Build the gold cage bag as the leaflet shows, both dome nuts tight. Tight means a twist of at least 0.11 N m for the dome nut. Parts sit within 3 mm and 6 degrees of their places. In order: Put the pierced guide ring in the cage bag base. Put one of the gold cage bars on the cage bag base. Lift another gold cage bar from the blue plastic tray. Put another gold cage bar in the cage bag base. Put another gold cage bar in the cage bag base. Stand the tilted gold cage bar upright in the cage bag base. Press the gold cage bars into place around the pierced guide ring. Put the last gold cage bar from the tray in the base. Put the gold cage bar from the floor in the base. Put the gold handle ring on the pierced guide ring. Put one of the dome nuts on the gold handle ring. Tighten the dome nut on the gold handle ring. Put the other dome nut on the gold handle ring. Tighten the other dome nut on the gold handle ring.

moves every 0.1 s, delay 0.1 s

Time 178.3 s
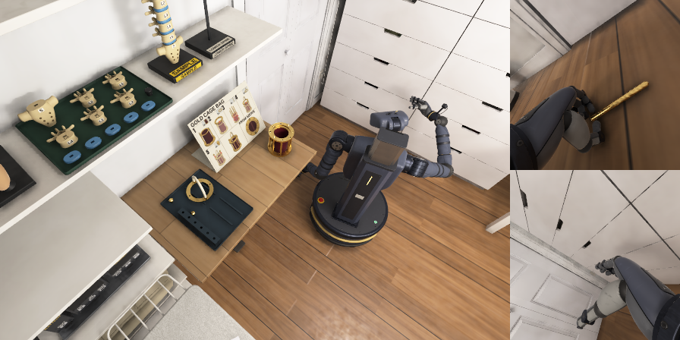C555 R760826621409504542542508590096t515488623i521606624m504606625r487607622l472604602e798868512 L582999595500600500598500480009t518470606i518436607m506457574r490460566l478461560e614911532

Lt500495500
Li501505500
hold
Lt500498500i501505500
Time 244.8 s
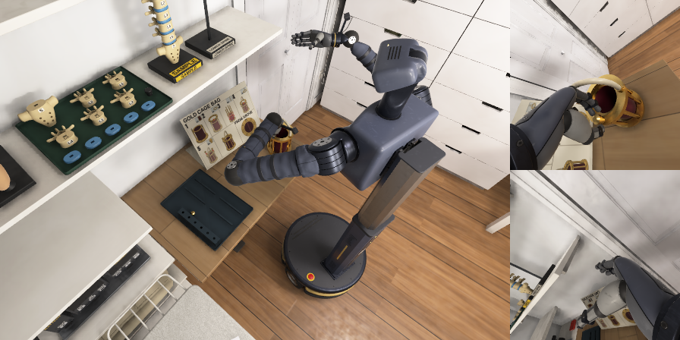C555 R550678550419504442442509581096t515488623i521606624m504606625r487607622l472604602e664720530 L523767493483599504474499403025t515473624i524433625m506433626r490460566l478461560e484719399

L499500503500449501500
L500500502500456501500e524522532
L500500500499468501500
L500501499499483501500
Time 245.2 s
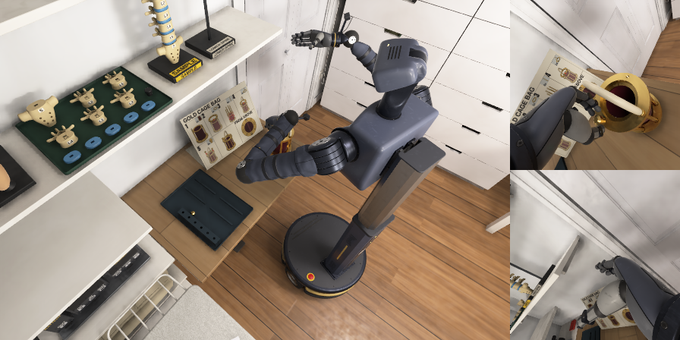C555 R550678551419504442442509581096t515488623i521606624m504606625r487607622l472604602e664720530 L522767494485599493544500410026t515474624i524433625m506433626r490460566l478461560e493730410

L500501499e502500507
hold
hold
L501500499499498500500t500495500i500504500m500505500
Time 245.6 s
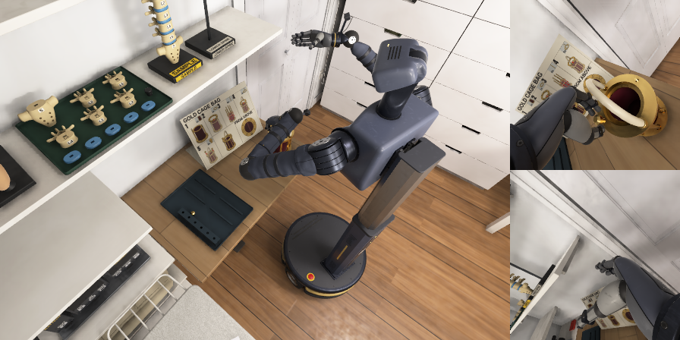C555 R550678551419504442442509581096t515488623i521606624m504606625r487607622l472604602e664720530 L522767494486598490557500418025t515473624i524433625m506433626r490460566l478461560e495731414

L501500499500495500500
L501500499500496500500i500505500m500505500
Lt500501500i500505500m500505500
L499500500t500499500i500501500m500501500
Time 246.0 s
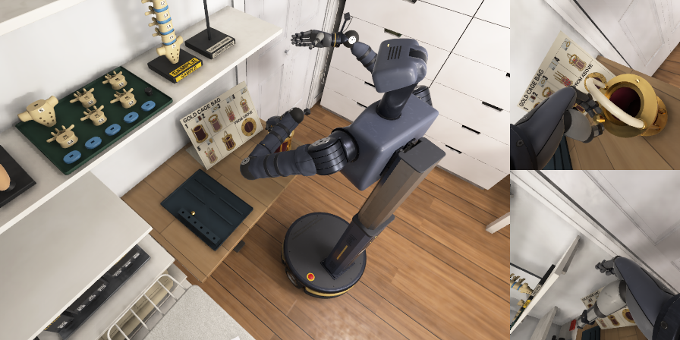C555 R550678551419504442442509581096t515488623i521606624m504606625r487607622l472604602e664720530 L522767493486598489561500421018t515470624i524437625m506438626r490460566l478461560e496732415

L499500500500502500500t501494498i499501499m500503498r500500499l501500499
L500500499500514500500t501489497i499503498m500504497r500500497l501500497
L500500499500528500500t501487496i499504498m500505497
L500500499500541500500m500505498r500500497
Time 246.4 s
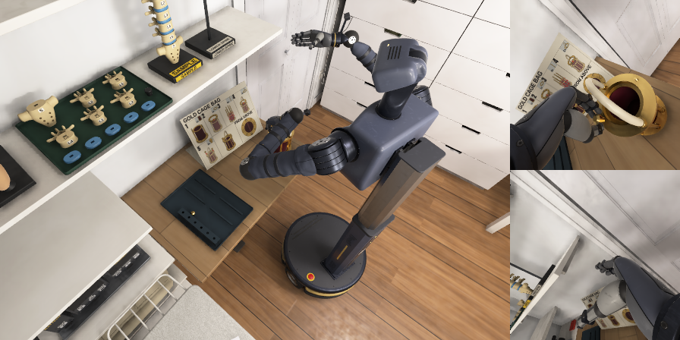C555 R550678551419504442442509581096t515488623i521606624m504606625r487607622l472604602e664720530 L522767493485598490554500416015t515469624i523439625m506439625r490460565l479461558e495731413

L500500498500549500500r500500497l500500498e474471468
L500499498501552499500t500489497i499504499r500500497l500500498
L500500498500551499500i499505499r500500497l501499498
L500500499501547499500r500500497l501499498e481460492
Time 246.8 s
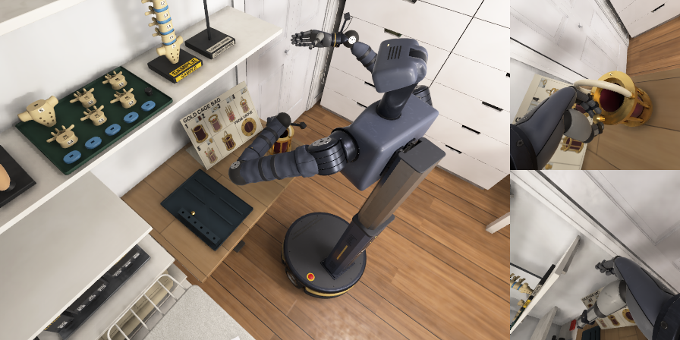C555 R550678550419504442442508581096t515488623i521606624m504606625r487607622l472604602e664720530 L522767493482598501491499400014t516468624i523439624m506439625r490460561l479461555e485721401

L500500499501543499500e482453504
L498500499500539499500r500499498l500500498e487457511
L498499499500536499500
L498499500500535499500
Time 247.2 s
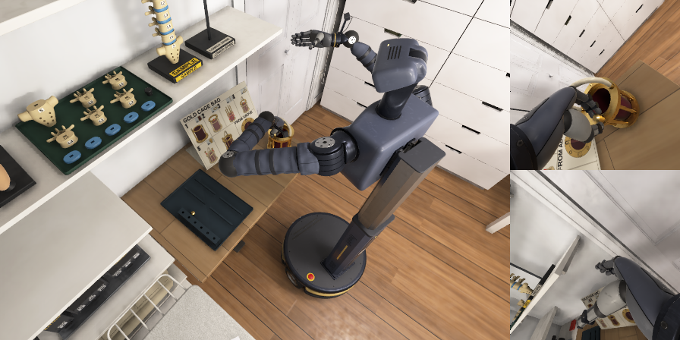C555 R550678551419504442442509581096t515488623i521606624m504606625r487607622l472604602e664720530 L522767493486598512433499426014t515468624i523439625m506439625r491460559l479460553e478703401

L498500500500538499500t499490497r499499499l500499499
L498500500500543500500
L499500500500549500500
L499500501499552500500r500499499l500499499e513503541
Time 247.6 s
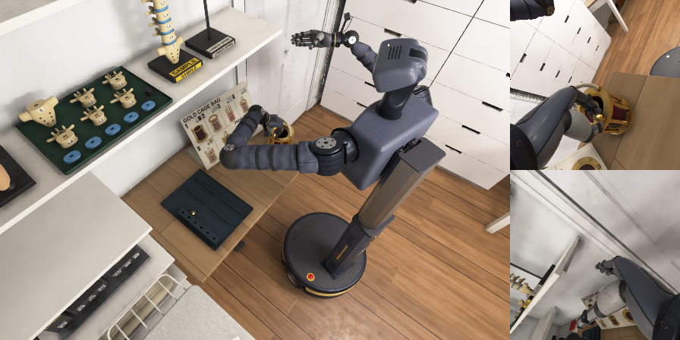C555 R550678550419504442442508581096t515488623i521606624m504606625r487607622l472604602e664720530 L522767493495598517404499473014t516468624i523438625m506439625r490459557l479459552e479703407

L499499501499553500500
L499499501499554500500
L499500501499554500500t498490497r500499499e523496547
L499500501500554500500
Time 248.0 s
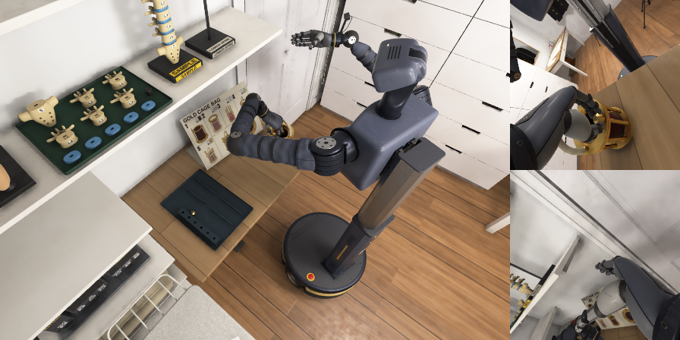C555 R550678551419504442442509581096t515488623i521606624m504606625r487607622l472604602e664720530 L522767493509598516412500548014t516468624i523439625m506439625r490458556l478458551e485704425

L500499501500552501500
L500499501499545501500e522492533
L500499501499536501500
L501499501499520501500
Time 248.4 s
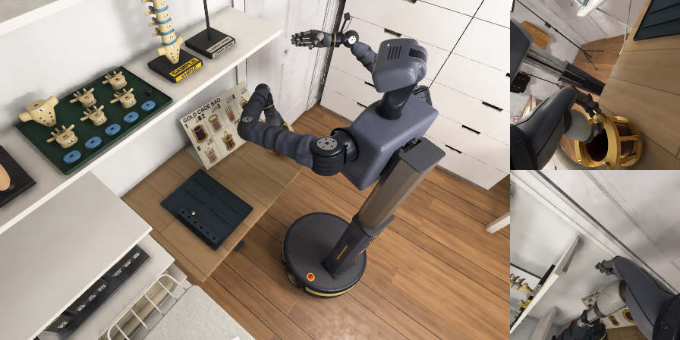C555 R550678551419504442442509581096t515488623i521606624m504606625r487607622l472604602e664720530 L522767493518598507467500594014t515468624i523439625m506439625r490457556l478458551e494701441

L501499500499507501500
L500499500500501501500
hold
L501499500500501500500t499493498i500504499m500504499
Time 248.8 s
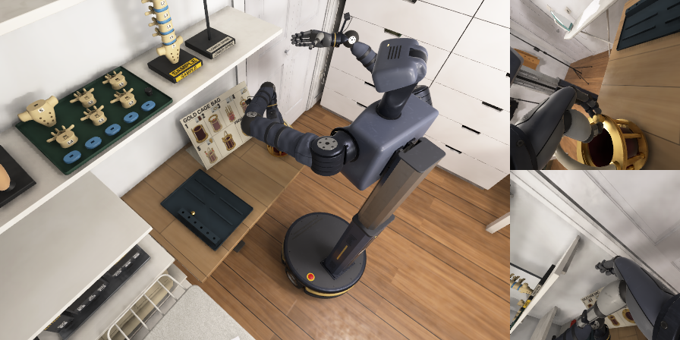C555 R550678551419504442442509581096t515488623i521606624m504606625r487607622l472604602e664720530 L522767493518598503484500599014t515468624i523439625m506439625r490457556l478458551e497701445

L501499500500503500500t500498500i500501500m500501500
L500499500500502500500t500501500i500499500m500499500
L500500499500489500500t500502500i499498500m500498500
L500500498500472500500t500503500i500497500m500497500
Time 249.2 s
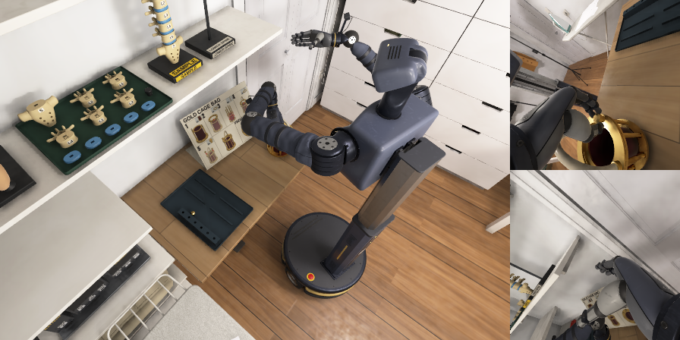C555 R550678551419504442442509581096t515488623i521606624m504606625r487607622l472604602e664720530 L522767493518598502486500599016t515469624i524437625m506438626r490457556l478458551e497700445

L500500498500458500500t500503500e481505474
L500500498500450500500t500502500i500498500m500497500r500500501
L500500498500447500500r500503503l500501501
L501500498500447500500t500501500i500499500m500498499r500502506l501502505e476504454
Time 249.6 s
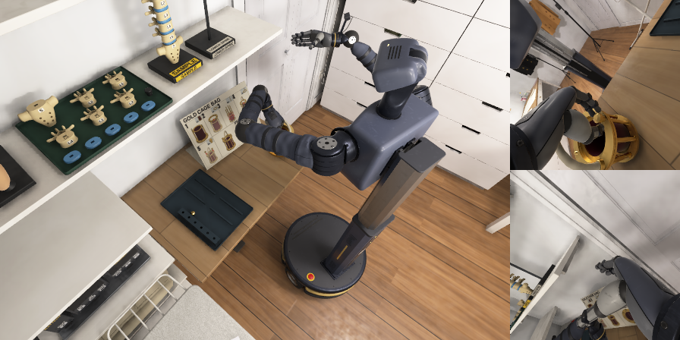C555 R550678551419504442442509581096t515488623i521606624m504606625r487607622l472604602e664720530 L522767493513598511436500577022t515472624i524435625m506435626r490457556l478458551e490703435

L502500498500447500500m500499500r500501504l500502504
L502500498500447499500m500499500r500500503l500502506
L502500499501447499500t500501500r500500502l500501504e484497455
L501500499501448500500l501500504
